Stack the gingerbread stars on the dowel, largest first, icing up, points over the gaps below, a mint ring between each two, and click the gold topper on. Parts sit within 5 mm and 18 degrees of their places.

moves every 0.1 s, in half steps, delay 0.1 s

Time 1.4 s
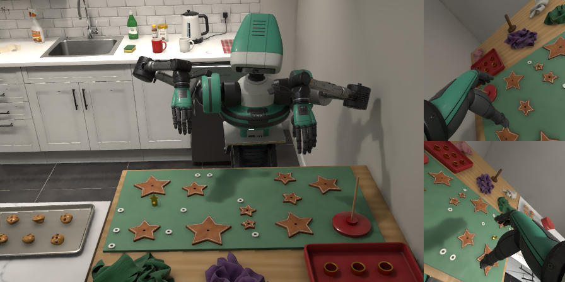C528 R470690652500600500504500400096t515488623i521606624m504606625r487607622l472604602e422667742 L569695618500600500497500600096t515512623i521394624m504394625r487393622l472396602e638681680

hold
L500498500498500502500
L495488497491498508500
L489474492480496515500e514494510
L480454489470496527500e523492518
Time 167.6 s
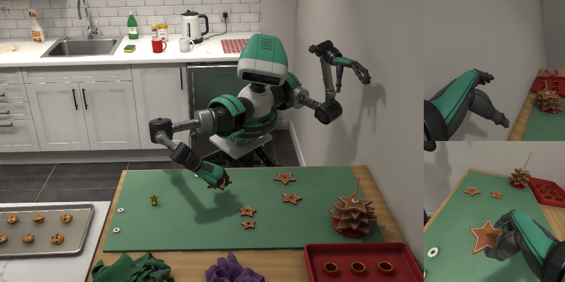C528 R499739626514591540594500467034t515514624i515581625m506545563r490542556l478542551e439715688 L628665673507577437436553556096t515512623i521394624m504394625r488393622l472396602e626722735

R605448452498556498500e515496472
R607450451498556500500
R607448451498556500500
R607448451500556498500
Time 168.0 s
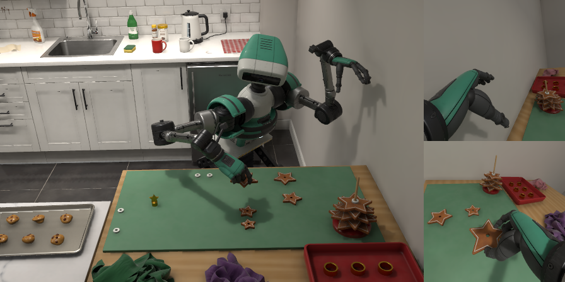C528 R522729615528591532574501433034t515514624i515581625m506545563r490542556l478542551e443714681 L628665673507577437436553556096t515512623i521394624m504394625r488393622l472396602e626722735

R607448453498558498500
R609448453498558498500
R609448453498556498500
R609450451498556500500e608506411
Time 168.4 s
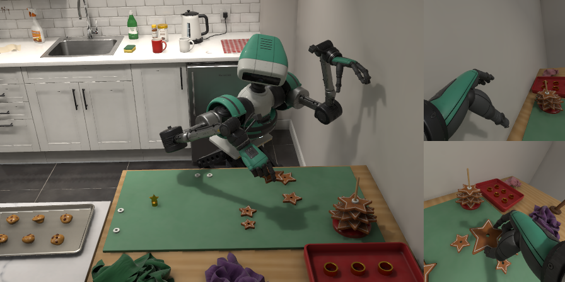C528 R545718605538591518541501409034t515514624i515581625m506545563r490542556l478542551e454714667 L628665673507577437436553556096t515512623i521394624m504394625r488393622l472396602e626722735

R609450451498558500500e622496421
R609446453498558500500
R609450453498556500500
R611452453498556500500
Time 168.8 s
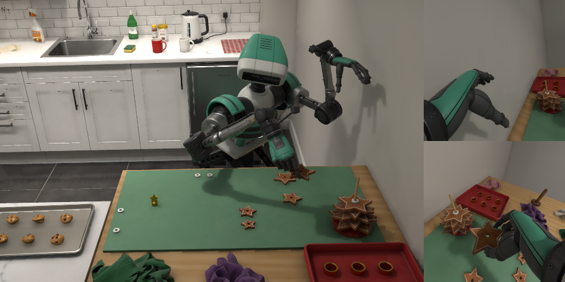C528 R568708594542591502502501400034t515514624i515581625m506545563r490542556l478542551e479714650 L628665673507577437436553556096t515512623i521394624m504394625r488393622l472396602e626722735

R611456453498556500500
R606468456498554500500
R594482461498548502500e640446526
R567494472496536502500
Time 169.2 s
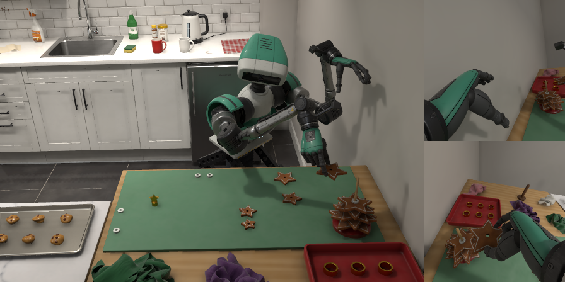C528 R591700584540591486465502406034t515514624i515581625m506545563r490542556l478542551e513705647 L628665673507577437436553556096t515512623i521394624m504394625r488393622l472396602e626722735

R540498483496524500500
R517502492498512500500
hold
R498498498
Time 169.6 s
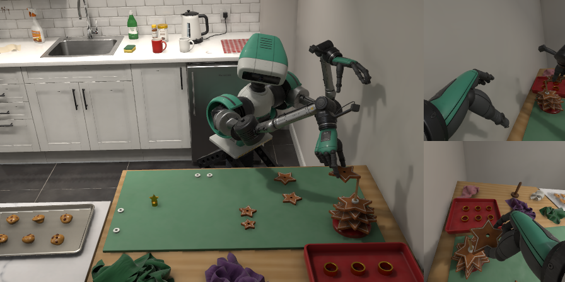C528 R599700581537591480452500413034t515514624i515581625m506545563r490542556l478542551e529699652 L628665673507577437436553556096t515512623i521394624m504394625r488393622l472396602e626722735

hold
hold
hold
R510500501
R524502499
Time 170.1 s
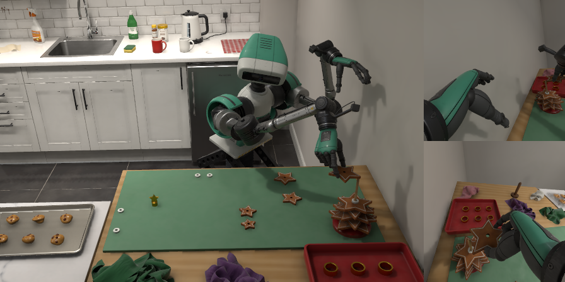C528 R598700581537591480451500413034t515514624i515581625m506545563r490542556l478542551e529699652 L628665673507577437436553556096t515512623i521394624m504394625r488393622l472396602e626722735

R542502499500500498500
R554502498500500496500
R548502498
R532500500498500498500
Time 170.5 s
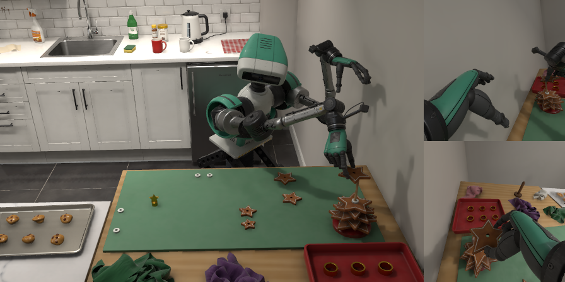C528 R608701580538590480452501412034t515514624i515581625m506545563r490542556l478542551e538697656 L628665673507577437436553556096t515512623i521394624m504394625r488393622l472396602e626722735

R514500500
R504502500
R498508500
R498512500
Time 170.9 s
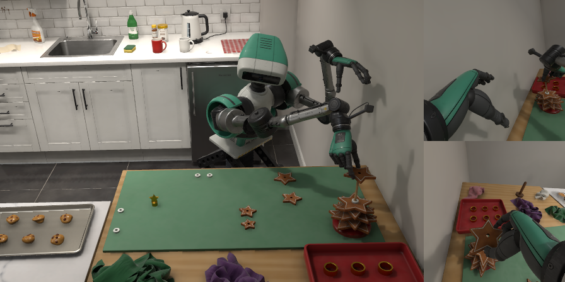C528 R611701580539590479452501412034t515514624i515581625m506545563r490542556l478542551e543695660 L628665673507577437436553556096t515512623i521394624m504394625r488393622l472396602e626722735

R498514500
R500514500
R500516500
R500514500
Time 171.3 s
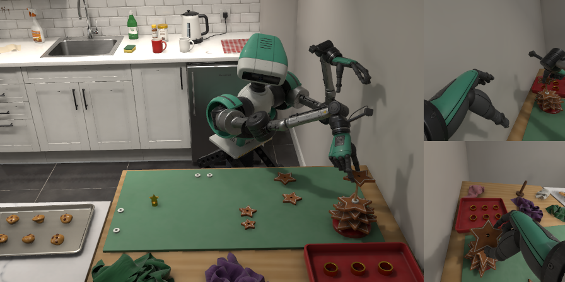C528 R611705580539590479452501413034t515514624i515581625m506545563r490542556l478542551e541698657 L628665673507577437436552556096t515512623i521394624m504394625r488393622l472396602e626722735

hold
R500502502
hold
hold
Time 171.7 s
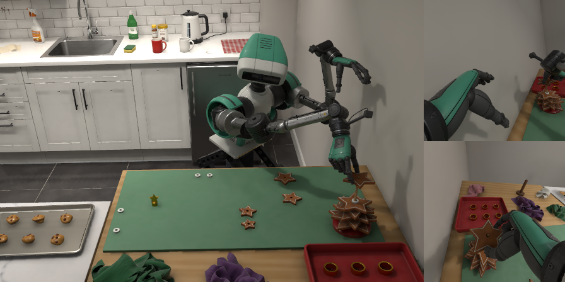C528 R611706580539590479452501413034t515514624i515581625m506545563r490542556l478542551e540699656 L628665673507577437436553556096t515512623i521394624m504394625r488393622l472396602e626722735

hold
R498512500
R500528500
R500552500
R500566500
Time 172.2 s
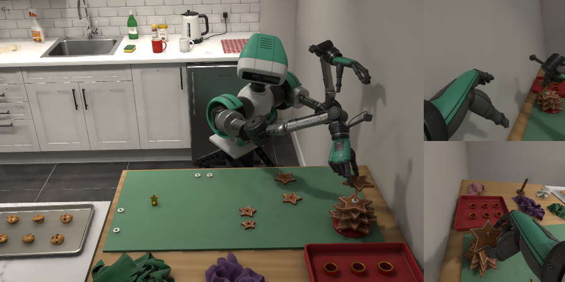C528 R611710580539590479451501413034t515514624i515581625m506545563r490542556l478542551e538701655 L628665673507577437436553556096t515512623i521394624m504394625r488393622l472396602e626722735

R498572500
R498566500e478534482
R500546500e483520490
R500528500
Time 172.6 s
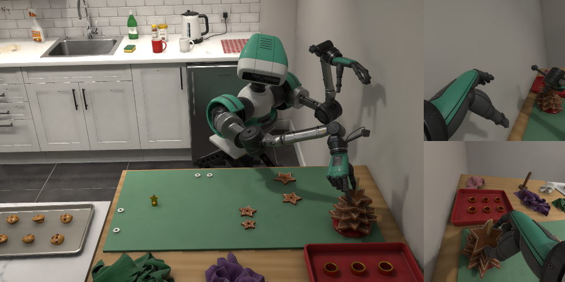C528 R611725580539590479451500413034t515514624i515581625m506545563r490542556l478542551e533710651 L628665673507577437436552556096t515512623i521394624m504394625r488393622l472396602e626722735

R500510502
hold
hold
hold
Rt502518497i502483498r500501500
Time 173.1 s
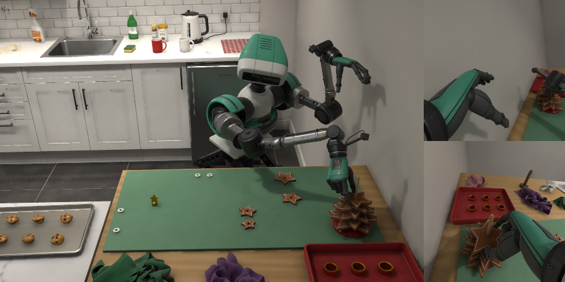C528 R611727580539590479451501413034t515514624i515581625m506545563r490542556l478542551e532712650 L628665673507577437436553556096t515512623i521394624m504394625r488393622l472396602e626722735

Rt501511500i501492501m500500501
Rt500496502i500507502m500499504r500500502l500500501
Rt500486501i500515500m500498507r500499504l501498502
R500502498t499475498i500519498m500499509r500498507l501498505
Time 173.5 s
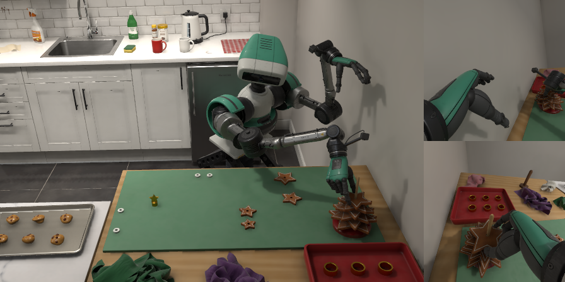C528 R611727580539590479452501413038t516512626i515586627m506544566r490542557l478542552e532712650 L628665673507577437436553556096t515512623i521394624m504394625r488393622l472396602e626722735

Rt500479497i501515497m500500507r500499504l501498506
Rt500487497i501509497l500499505
Rt500495499r500500502l500500504
Rl500500502
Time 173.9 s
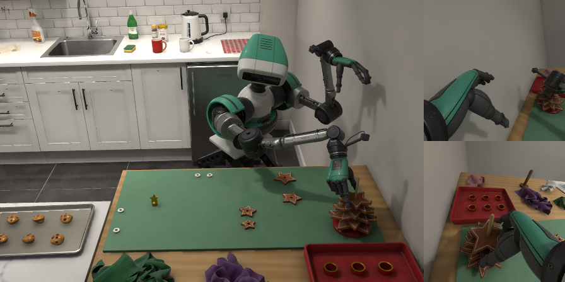C528 R611728580539590479451501413069t515489623i516601625m506544574r490541562l478539558e532712650 L628665673507577437436552556096t515512623i521394624m504394625r488393622l472396602e626722735

R498494500r500500502
R496480502r500500502
R485462508500502500500
R460452523500504500500
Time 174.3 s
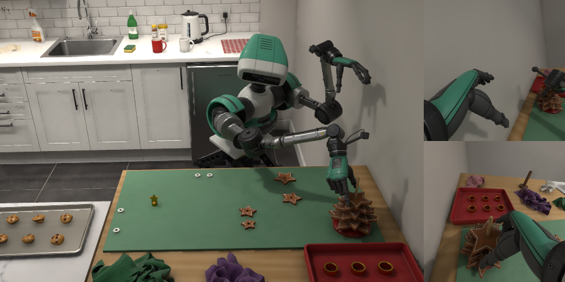C528 R610725580539590479451501413070t515488623i516601625m506544574r490541565l478539560e532711650 L628665673507577437436552556096t515512623i521394624m504394625r488393622l472396602e626722735

R431452530500506500500t500508501i499497500
R398470526502508500500t500514501i499491500
R379492516502510500500t500514500i500491500e389514481
R370510507502510500500t500512494i500494498e382518487
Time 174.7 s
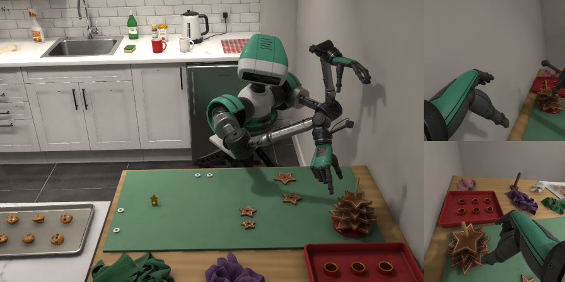C528 R594717585538590477447501415055t515498624i515593627m506544574r490541566l478539560e520711647 L628665673507577437436552556096t515512623i521394624m504394625r488393622l472396602e626722735

R369520501502510502500t500512488i500492490e385520497
R367524499502510502500t501511484i501488483e388522507
R369522499500510502500t501510488i501490484e385516519
R369522499500510500500t500505494i501492492
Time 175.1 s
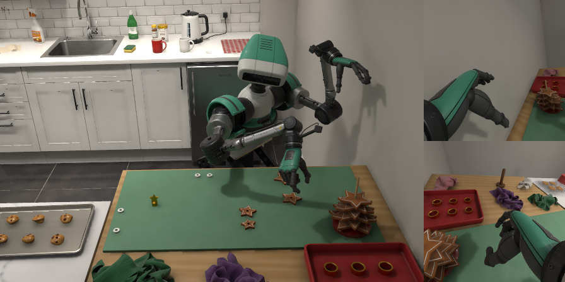C528 R566721585536590474441501419032t516514610i516579612m506544574r490541566l478539560e495715646 L628665673507577437436552556096t515512623i521394624m504394625r488393622l472396602e626722735

R369522499502510500500t500503498i501497498
R369522499502510502500i500499499
R369522497502510502500t500505499i500498499m500500499l501500499
R369520497500510502500t500503500i500498500m500500501l501500500
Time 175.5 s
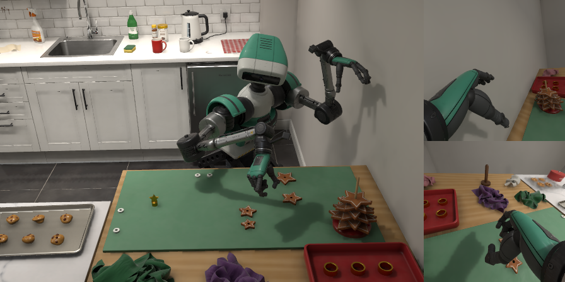C528 R539726585534590472435500424026t516519607i516575607m506544574r490541566l478539560e472717653 L628665673507577437436553556096t515512623i521394624m504394625r488393622l472396602e626722735

R369520499500510502500t500502500i500497500m500500499
R371520501500510500500t500498500i500500501m500500501
R371522499502512500500t500500499i500498500m500499500e434490570
R371522499502512502500t501500500i500501500m500500501e444494569
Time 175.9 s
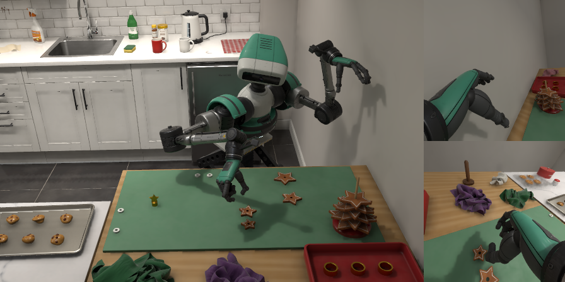C528 R511731584531590469430500429023t516520606i517573608m506544574r490541566l479539560e453714667 L628665673507577437436553556096t515512623i521394624m504394625r488393622l472396602e626722735

R371520497500510502500e451496568
R371520499500510500500i500501500
R369520499500510500500
R369520499500510502500t499500500
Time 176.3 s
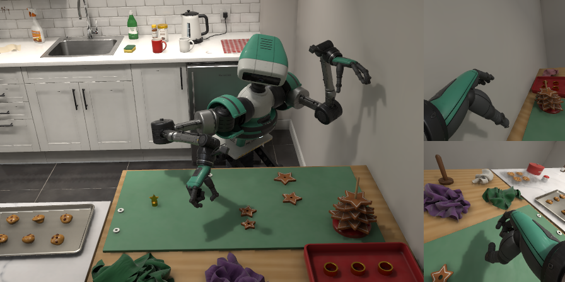C528 R484735583529590468424501435022t517521606i517573608m506544575r490541566l479539560e442713682 L628665673507577437436552556096t515512623i521394624m504394625r488393622l472396602e626722735

R371520499500510502500
R373522499500510502500
R371522499500510502500e488506532
R371522499500512500500e489510529
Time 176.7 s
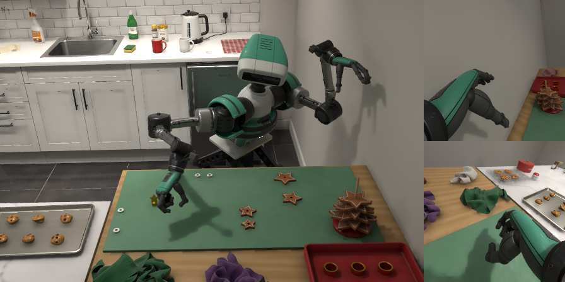C528 R456740582526591466420500440022t516521606i517573608m506544575r490541566l479539560e437712693 L628665673507577437436552556096t515512623i521394624m504394625r488393622l472396602e626722735

R371524499500512500500e494508517
R373528499500510502500
R377534500500510502500
R383536499498510502500
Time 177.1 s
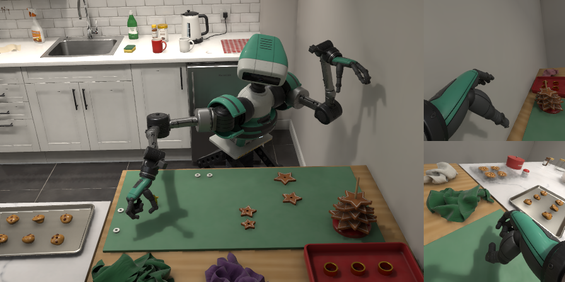C528 R429746581523591465416501446022t516521606i517573608m506544575r490541566l479539560e436714697 L628665673507577437436553556096t515512623i521394624m504394625r488393622l472396602e626722735

R395534500498510502500
R425526499500508502500
R458516499
R484506498
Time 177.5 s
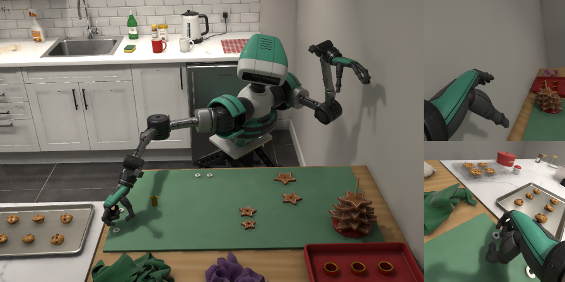C528 R409752581521591463413500451022t516521606i517573608m506544575r490541566l479539560e436715696 L628665673507577437436553556096t515512623i521394624m504394625r488393622l472396602e626722735

hold
hold
hold
hold
R494508499
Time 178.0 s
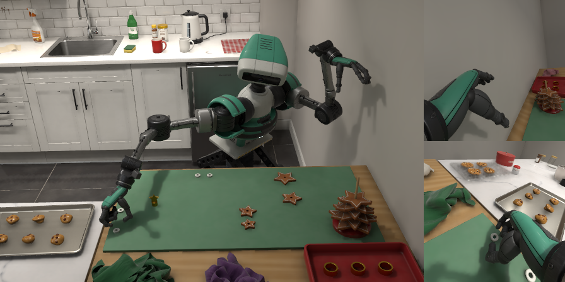C528 R408753581520591463413500451022t516521606i517573608m506544575r490541566l479539560e436715695 L628665673507577437436553556096t515512623i521394624m504394625r488393622l472396602e626722735

R490518497
R490530497
R490536497
R494528499
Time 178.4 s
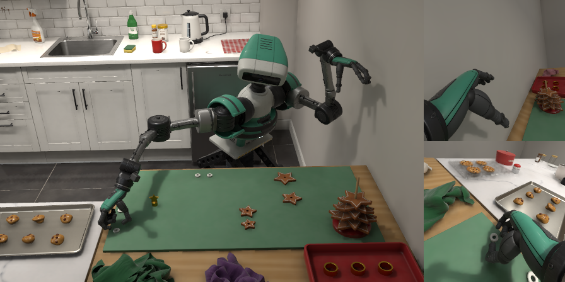C528 R407757580520591463413500451022t516521606i517573608m506544575r490541566l479539560e436716694 L628665673507577437436553556096t515512623i521394624m504394625r488393622l472396602e626722735

R498518500
hold
hold
hold
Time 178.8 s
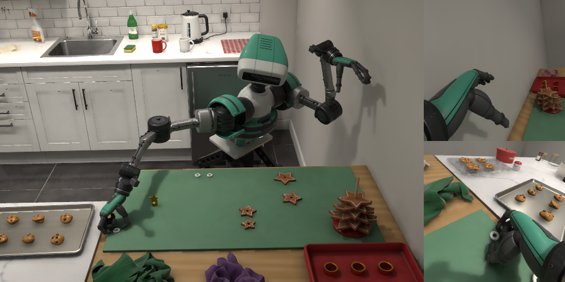C528 R406760580520591463413500451022t517522606i517573608m506544575r490541566l479539560e437717694 L628665673507577437436553556096t515512623i521394624m504394625r488393622l472396602e626722735

hold
Rt499498501
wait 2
R500504500500500500500t500505500i500495500
R500502500t500511500i501489500
Rt500502500i500499500m500500499
Rt500503499i501498499m500500497r500500497l500500498
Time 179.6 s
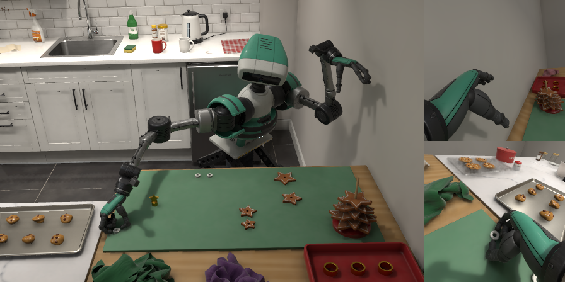C528 R406760580521591463413500451013t517527606i517566608m506544575r490541566l479539560e437717694 L628665673507577437436553556096t515512623i521394624m504394625r488393622l472396602e626722735

Rt500502499i500499498l500500497
Rm500500497r500500497
Ri500498500m500500497r500500497l501500497
Rt500502500i500498500m500500497
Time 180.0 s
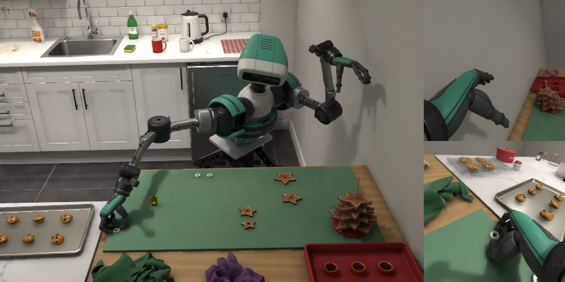C528 R406761580520591463413500451011t518529605i518566606m506544571r490540563l479539557e437717694 L628665673507577437436553556096t515512623i521394624m504394625r488393622l472396602e626722735

Rt500501501i500499501m500500497r500500497l500501498
Rm500500497r500501498
Rt500501500i500498500m500500499r500501499
R500498500r500501500
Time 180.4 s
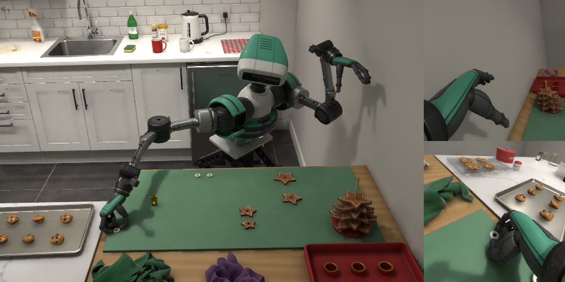C528 R406761580520591463413500451010t518529606i518565607m506544567r490541560l479540554e437717694 L628665673507577437436553556096t515512623i521394624m504394625r488393622l472396602e626722735

R502486500t499502500
R510472499
R534464500500496500500i500498500
R564464499500490500500r500500501
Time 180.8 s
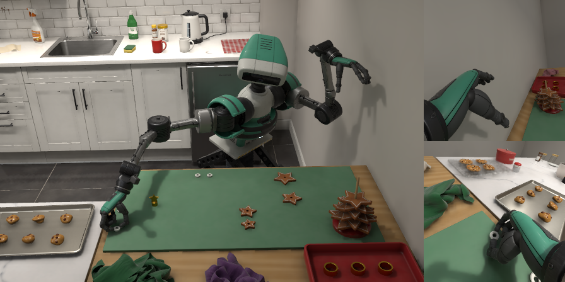C528 R407757580520591463413500451010t517530606i518564607m506544567r490541560l479540554e437716694 L628665673507577437436553556096t515512623i521394624m504394625r488393622l472396602e626722735

R596464497500484500500t501502499e495498513
R616464495500482500500t501503499i500498499
R628464495500482498500
R630466495500480498500i500497499
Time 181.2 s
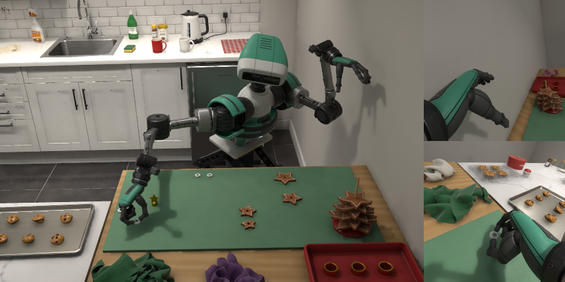C528 R428749580524591465419499442009t518530606i518564607m506544567r490541561l479540554e436715696 L628665673507577437436553556096t515512623i521394624m504394625r488393622l472396602e626722735

R630464495500480498500t500503499r500500499
R628464495500480500500m500500499
R628464495502480500500t501504499i501496499m500501498r500501498l500501499
R628464495502480500500e516504460
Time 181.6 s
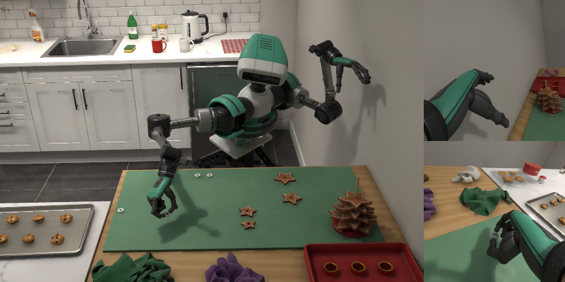C528 R456742579528591469428499431008t518531606i518563607m506544567r490541560l479540554e437713694 L628665673507577437436553556096t515512623i521394624m504394625r488393622l472396602e626722735

R630464495500480498500r500501498l500501498
R628464495500480498500t500504498m500500499
R628466495500480500500
R628464495500480500500
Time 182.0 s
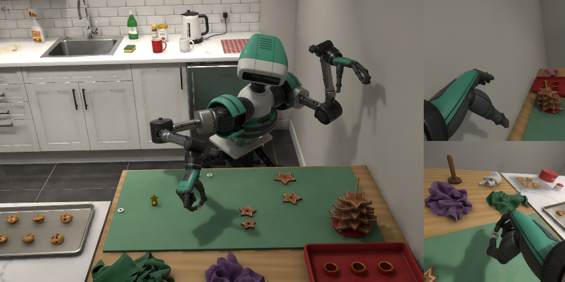C528 R483734579533591474438500421008t518531606i518563608m506545565r490542558l478541552e441714685 L628665673507577437436553556096t515512623i521394624m504394625r488393622l472396602e626722735

R630464495500480498500t500503499
R628464495500480498500t500504499
R628464495500480500500i500496498
R629464497500480500500
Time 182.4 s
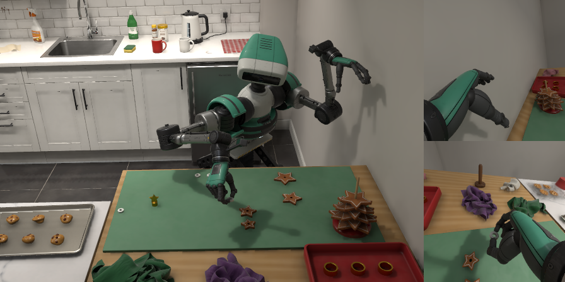C528 R511727578537591479450500413007t518531606i518562608m506545565r490542558l478541552e450714671 L628665673507577437436553556096t515512623i521394624m504394625r488393622l472396602e626722735

R629464497500482500500
R628464495500482500500t500503499i500497499
R630464495500480500500i500498499m500500501r500499501l501499501e588496444
R630464495500480498500m500499502r500499502l501499502
